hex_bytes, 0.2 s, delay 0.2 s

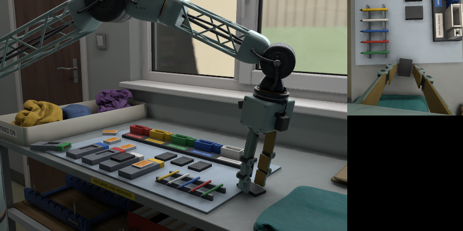R 222 402 970, -12 99 10, 77 3 64, 60. Base. Camera 439, 0 22 98, 100 0 0

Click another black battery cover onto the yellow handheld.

7FC8027FF80180780CA93800800800
